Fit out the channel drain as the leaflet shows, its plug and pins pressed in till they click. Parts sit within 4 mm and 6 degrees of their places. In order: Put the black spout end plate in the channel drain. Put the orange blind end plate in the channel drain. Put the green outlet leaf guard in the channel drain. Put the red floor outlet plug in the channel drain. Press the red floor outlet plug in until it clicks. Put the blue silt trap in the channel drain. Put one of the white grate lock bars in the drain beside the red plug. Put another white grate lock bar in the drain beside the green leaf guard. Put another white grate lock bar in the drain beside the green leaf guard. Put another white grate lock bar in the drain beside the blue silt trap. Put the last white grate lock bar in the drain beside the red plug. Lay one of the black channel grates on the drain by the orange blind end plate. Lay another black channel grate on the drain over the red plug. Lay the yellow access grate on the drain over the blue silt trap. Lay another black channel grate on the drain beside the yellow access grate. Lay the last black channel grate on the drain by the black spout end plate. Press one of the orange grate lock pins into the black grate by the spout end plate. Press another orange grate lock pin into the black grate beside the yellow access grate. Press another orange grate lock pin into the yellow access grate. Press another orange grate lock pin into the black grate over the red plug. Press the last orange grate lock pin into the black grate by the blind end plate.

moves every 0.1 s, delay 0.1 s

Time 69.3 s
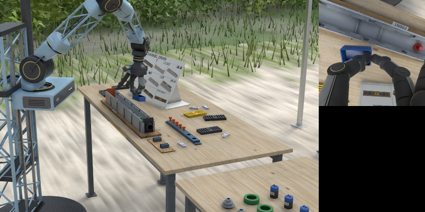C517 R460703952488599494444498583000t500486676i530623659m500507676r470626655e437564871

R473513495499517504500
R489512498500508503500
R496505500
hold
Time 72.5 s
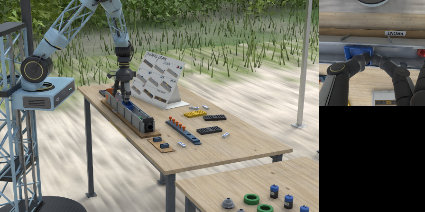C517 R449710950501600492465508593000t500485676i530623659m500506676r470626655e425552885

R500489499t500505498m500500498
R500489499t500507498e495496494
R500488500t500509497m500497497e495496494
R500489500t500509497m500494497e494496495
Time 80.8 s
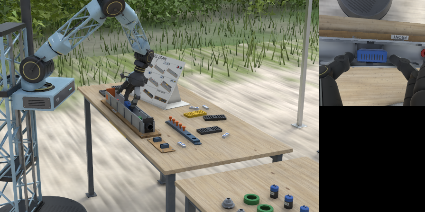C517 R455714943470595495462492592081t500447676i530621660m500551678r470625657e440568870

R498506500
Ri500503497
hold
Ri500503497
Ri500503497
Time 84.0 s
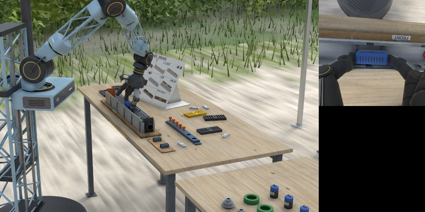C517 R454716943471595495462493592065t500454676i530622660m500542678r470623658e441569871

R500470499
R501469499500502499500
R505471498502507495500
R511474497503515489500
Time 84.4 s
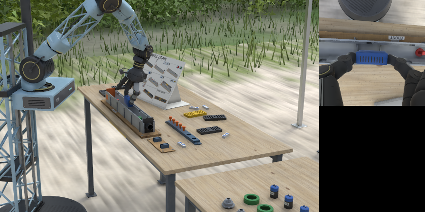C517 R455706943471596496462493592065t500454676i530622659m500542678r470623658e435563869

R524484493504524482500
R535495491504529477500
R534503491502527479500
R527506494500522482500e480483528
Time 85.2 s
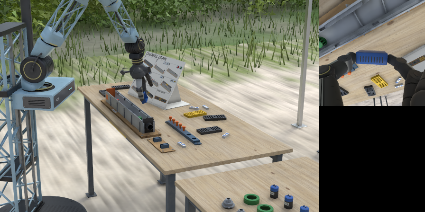C517 R476702939519598503519494598065t500454676i530622659m500542678r470624658e414545882

R518509497496515488500e501502531
R518509497496515488500e504505531
R519510497495515488500e506508535
R520513498493516487500e510513540
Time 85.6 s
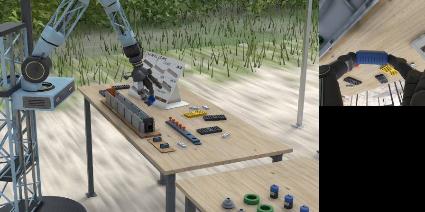C517 R483705938532594494536494593065t500454676i530622659m500542678r470624658e415546891

R520515499492518487500e514518543
R521515499491518487500
R520519499490519487500
R518524499488521486500
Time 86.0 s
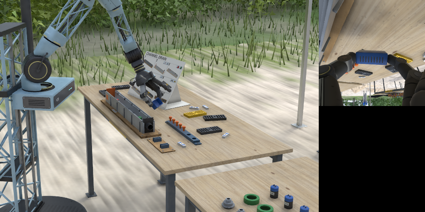C517 R492711936545585474559494581065t500454676i530622659m500542678r470624658e422555910

R517529500486522486500
R513529500487518489500
R506527500490513492500
R501518500494507495500
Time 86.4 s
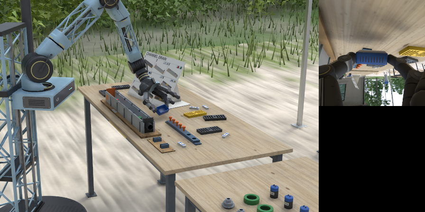C517 R498720936547573450576495564065t500454676i530622659m500542678r470624658e430568925

hold
hold
hold
R499501500500500500500
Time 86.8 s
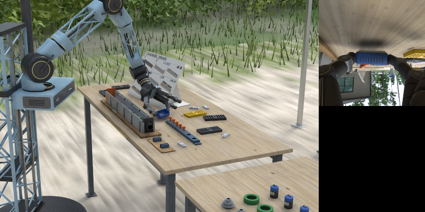C517 R498724936547568444580494560065t500454676i530622659m500542678r470624658e433575931

R499503500
R499504499
R500504499
R500504500
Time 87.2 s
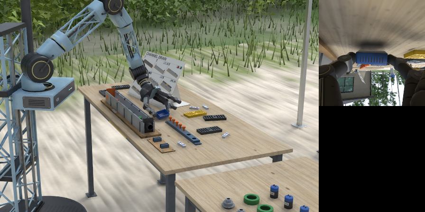C517 R498725936547568444580495560065t500454676i530622659m500542678r470624658e433576931

R499504500
R498504501
R498505501
R499505502
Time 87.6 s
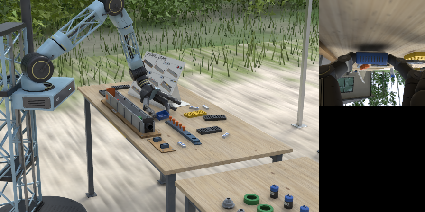C517 R498727936547568444580495560065t500454676i530622659m500542678r470624658e434577932

R499504502
R498503502
R498503502
R499503501
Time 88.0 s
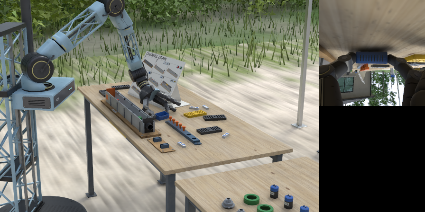C517 R497729937547568444580495560065t500454676i530622659m500542678r470624658e434578933

R500502501
hold
hold
hold
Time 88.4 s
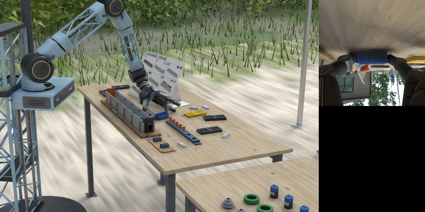C517 R497729937547568444580495560065t500454676i530622659m500542678r470624658e434579933

R500500499500500500500t500506500i500503498m500490499
Rt500501500i500501500m500498500
Rt500499500i500499501m500501500
R500500500
Rt500499500i500501499m500501500
R500499500t500498500i500504496
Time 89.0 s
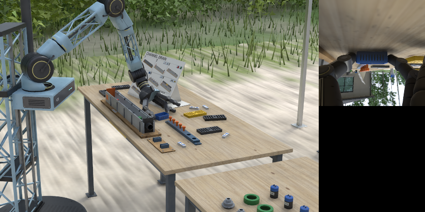C517 R497729937547568443580495560068t500453676i530620662m500545678r470624658e434579933

R499492500503500502500t500495500m500503500
R499485501506500504500t500491500i500505496m500508500
R499479501508500505500t500493500r500501500e495476471
R499482501508500506500t500496500
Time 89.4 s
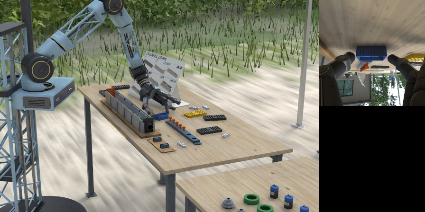C517 R496725938544573448580495560081t500447676i530623659m500551678r470624657e433573927

R500488500
R500495500502500502500
hold
hold
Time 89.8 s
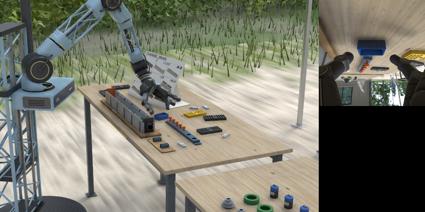C517 R496722938541577451580495560083t500446676i530625657m500553678r470625657e432569922

hold
hold
R500497499501500500500t500502500m500499500
R500494499t500505500m500495500
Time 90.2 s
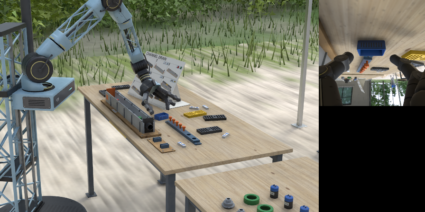C517 R496722938541577451580495560083t500446676i530625657m500553678r470624657e432569922

R501493499503500502500t500508500m500492500
R503495500505499504500t500511500m500489500
R505496499507499505500t500512500m500488500
R506497499509499506500t500512500m500488500
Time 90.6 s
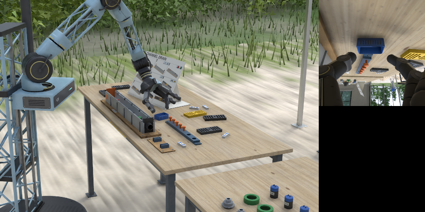C517 R497720938538581456580495560067t500454676i530625657m500544678r470624657e431567919

R507498500510499508500t500512500m500488500
R509498498511500508500t500512500m500488500
R510499498512499509500t500512500m500488500
R510499499512499509500t500502499m500498499
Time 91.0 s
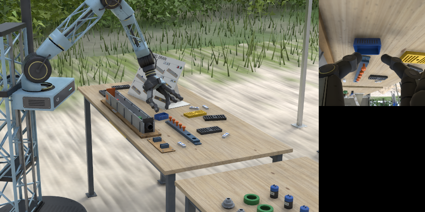C517 R500719938529591469580495560036t500469676i530625657m500528678r470624657e434564905

R510500499512499510500t500512496i500497503m500482494r500498501
R510501499513499509500t500502500i500499500m500498500r500500499
R509501498512499509500t500504500m500497501r500501499
R508501498511499508500t500502502i500501499
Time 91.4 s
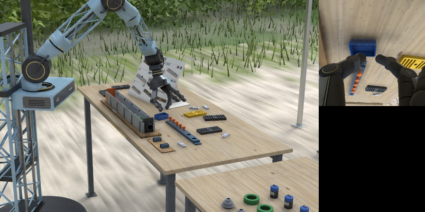C517 R503719938518597483579496561021t500475675i530623659m500519676r470623658e438566894

R507502499510499508500t500512496i500502498m500482493r500498502
R506503499509500507500t500500501i500505496m500500501r500500501
R505503499508500506500t500499500i500505496m500503501
R504503499507500505500t500496502
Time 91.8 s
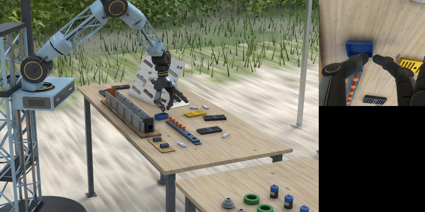C517 R506720938507600497579496561015t500478675i530622659m500517677r470625657e444572878

R502502499505500503500i500502498
R501502499504500502500
R500501501r500501499
R500501499501500501500
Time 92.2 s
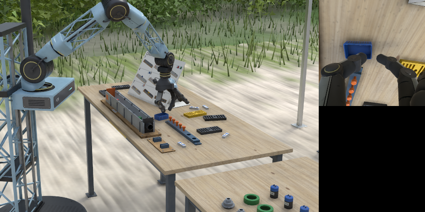C517 R506721938504600502579496561021t500476676i530624657m500521678r470624658e446574873

hold
hold
Rr500502498
R500503501t500504500m500497500
R499508502500499500500t500505498i500499500m500494498r500501499
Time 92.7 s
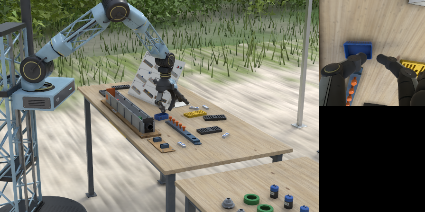C517 R506721938503600503579496561021t500476676i530624657m500521678r470623658e446575872

R498512502t500516494i500495504m500477491r500498501
R498513501499499500500t500502500i500501499m500499501r500502498
R499511501t500506498i500500501m500492497r500502498
R500508501t500495503i500503498m500511505r500503497
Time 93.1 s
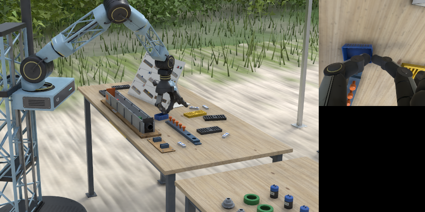C517 R506726938503600502579497562001t500485674i530623659m500510675r470620662e448577874

R500505501r500505496
Rt500495502i500501499e502503496
R500500500t500497501m500503501r500503497
Rr500504496
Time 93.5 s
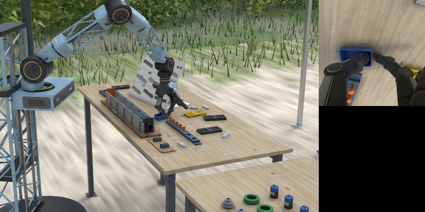C517 R506728939503600502579497562013t500481676i530624658m500517678r470622660e449578874

Ri500502498r500504496
Rt500507500i500504496m500488497r500506494
hold
hold
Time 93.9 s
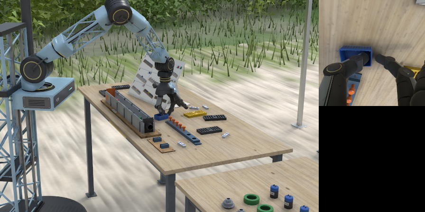C517 R506728939503600502579496562007t500483676i530623659m500513677r470621660e449578874

Rm500496499r500506495
Rt500504500m500495498
Rt500506499m500492497
Rt500507498m500490495
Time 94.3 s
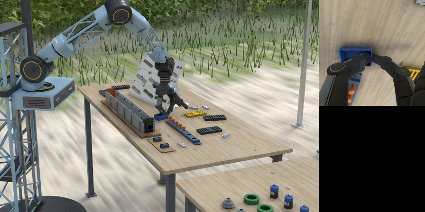C517 R506728939503600502579496562000t500486676i530623659m500509676r470623659e449578874

Rt500507497m500488494
Rt500508497m500486493
Rt500508496m500484492
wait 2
R499488500
R496475501501497501500
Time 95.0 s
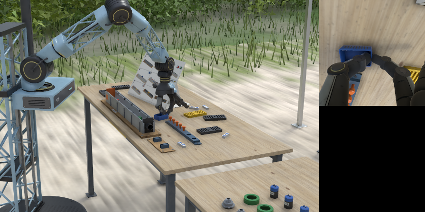C517 R506727939503600502579497562000t500487676i530623659m500508676r470625657e448578874

R486462504501486502500
R473459506502474503500
R458464511502466504500
R448471513502464505500e486487477
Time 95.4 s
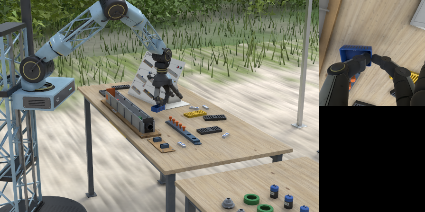C517 R496711941499600505557497582000t500486676i530623658m500508676r470625657e441570866

R442479515502464505500e489491481
R441482514501464506500e492494485
R439485513500463506500e494496490
R438488512500463506500e497498494
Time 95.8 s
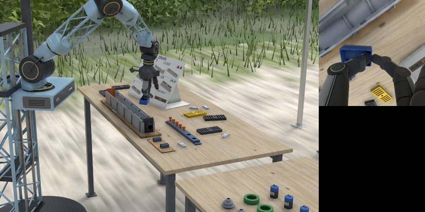C517 R475704946492600504516498599000t500486676i530623658m500507676r470625657e438567861

R440494510499465506500e500500498
R445499507499468506500e504504502
R461510505499477505500e509509505
R478516502499486503500e513513506
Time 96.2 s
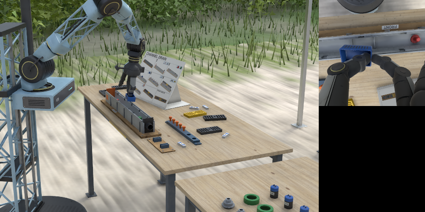C517 R453702949485599497470498595000t500486676i530623658m500507676r470625657e437566861

R492514501499493502500e511511504
hold
hold
hold
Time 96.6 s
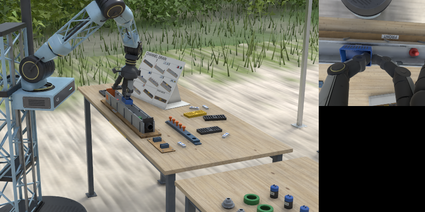C517 R449707950483598495462498592000t500486676i530623658m500507676r470625657e440569862

hold
R500501500
R501503501498500499500
R502505501498500498500
R501506501
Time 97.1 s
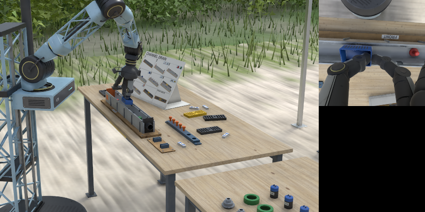C517 R450707950484598493462500592000t500486676i530623658m500507676r470625657e441569864

R500505500
R499505500
R500504500
R501503500
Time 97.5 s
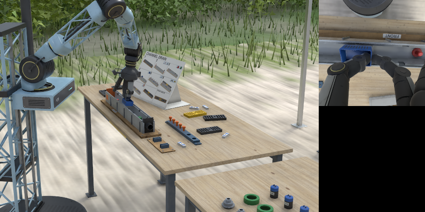C517 R450710950485599493462501592000t500486676i530623658m500507676r470625657e441570865

R502501500
R502501501
R501501501500500499500
R500502500501499496500
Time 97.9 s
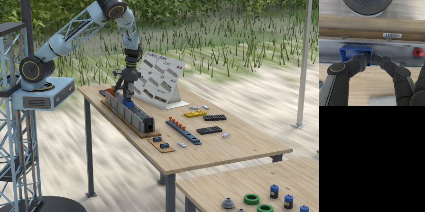C517 R451710950485599493462501592000t500486676i530623658m500507676r470625657e442570866

R498503499502499494500
R497504499503500492500
R497505498503500492500
R497505499504500492500
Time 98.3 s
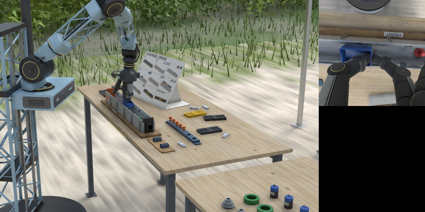C517 R450712950492600495461501592000t500486676i530623658m500507676r470625657e439567867

R497504499503500493500
R498502499502500496500
hold
hold
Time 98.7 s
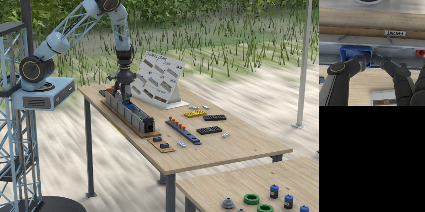C517 R449713950501600499461501592000t500486676i530623658m500507676r470625657e435562869

R501503497506500503500
R501507495511500505500e508516462
R502509492512500505500e510519459
R502509495509499503500
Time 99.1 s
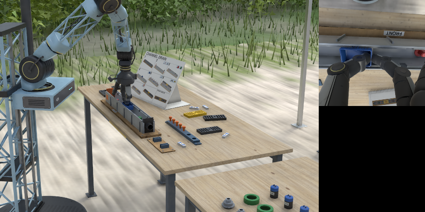C517 R450715949497600506462493592000t500486676i530623658m500507676r470625657e436565862

R500508500505499502500
R499509501502500501500
R499508502
R499508502
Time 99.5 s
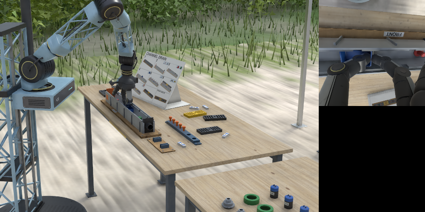C517 R450719949494599515461484591000t500487676i530623658m500508676r470625657e440570856

hold
Rt500501500i500503497m500498499
Rm500496499
Rt500502500m500495498
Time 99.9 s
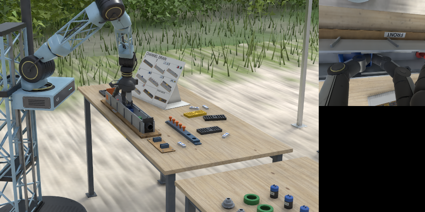C517 R450720949494599515461484591000t500486676i530623658m500508676r470625657e440571857

Rt500503499m500492496
Rt500502499i500502499m500496498r500501499
Rt500500499i500501500m500501500r500501500
Rt500499500
Rt500499500m500501500
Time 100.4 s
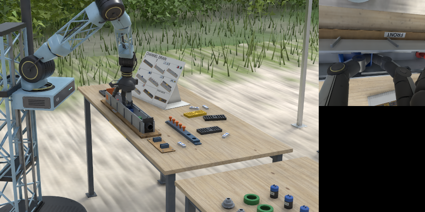C517 R450720949494599515461484591001t500485676i530624658m500510677r470624657e440571857

Rt500498500m500501500
Rm500501500r500501499
R500494500t500494500m500505500
R500484500t500492500m500509501
R500474500i500503497
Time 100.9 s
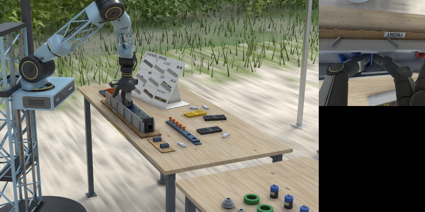C517 R450719949494599515461484591007t500482676i530621660m500513677r470623658e439569856

R499468500m500506501
R500467500i500504496
R500471500m500502500e486490487
R500480500i500505496e491495490
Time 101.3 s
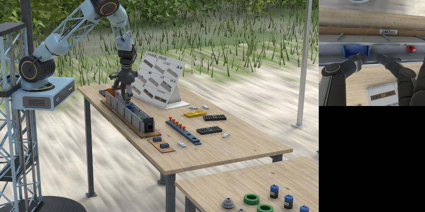C517 R449706949494599515461484591020t500476676i530621660m500520678r470623658e432563851

Rm500501500
hold
Ri500501499
hold
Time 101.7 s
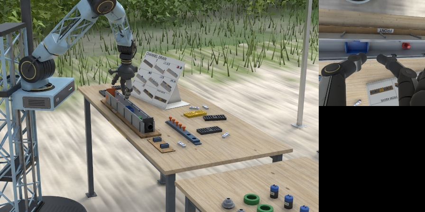C517 R449703949494599515461484591021t500476676i530625656m500521678r470623658e431563850

hold
Rt500490503m500510503
Rt500468507m500532507
Rt500445504m500555504
Rt500445498m500558497
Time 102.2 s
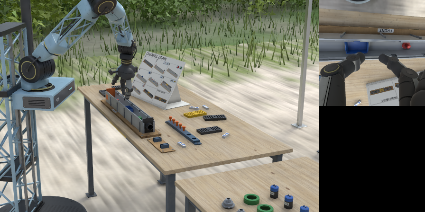C517 R449703949494599515461484591056t500460681i530625657m500540683r470623658e431563850

Rt500456493m500540493
Rm500520494
hold
hold
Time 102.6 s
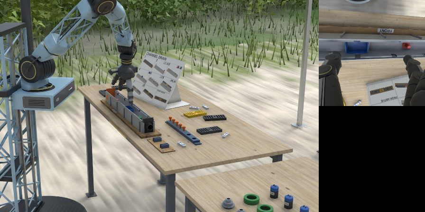C517 R449703949494599515461484591152t500412678i530625657m500588679r470623658e431563850

R500495502500499500500t500499499m500499500
R500491504500497500500t500504499m500495500
R499490510500496500500t500508499m500491500
R497492516500495500500t500510500m500490500
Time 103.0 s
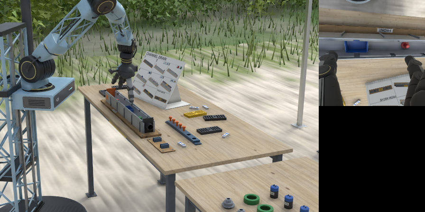C517 R449701950494599514459484590152t500411677i530625657m500586678r470623658e431563850

R496493522500494500500t500510500m500490500
R496495526500493500500t500509500m500490500
R496497530500492500500t500507499m500489499
R495499532500492500500t500506499m500489499e516511522
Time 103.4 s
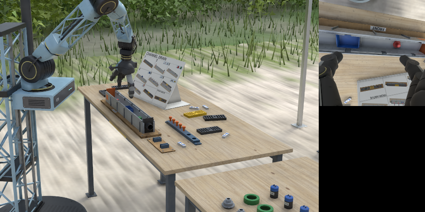C517 R448698959492599514452484586127t500423677i530625657m500573678r470623658e435565857

R495500533500492500500t500506500m500489500e516512523
R494501532500492500500t500507500m500490500e515512524
R495501532500491499500t500508500m500489501e514511525
R495502532500491499500t500509500m500489500
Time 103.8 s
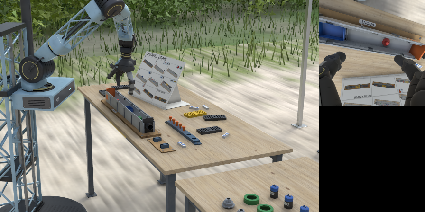C517 R446698972491599512442485580107t500429676i530625657m500560678r470623658e441570867

R495502532500492500500t500509500m500488500
R495503533500492500500t500509500m500488495
R495503532500492500500t500509500m500488490
R495503532501491500500t500509500m500489486
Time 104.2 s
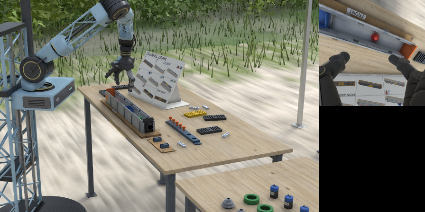C517 R444699984490599511434485574086t500438676i530625657m500547677r470623658e445573875

R495503532501491500500t500509500m500490487
R495504532500491499500t500509499m500497493e510516527
R495505532500492499500t500510495m500497496
R495505532500492500500t500511489m500497498
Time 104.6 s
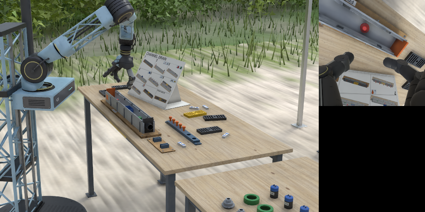C517 R442701997489599510425485565063t500448676i530625657m500534662r470623658e449579886

R495505532501492500500t500511485
R495506532500492500500t500510486
R495506532500492499500t500510493i500499501m500496499r500501499
R495506532500491499500t500510501i500496504m500482493r500498501
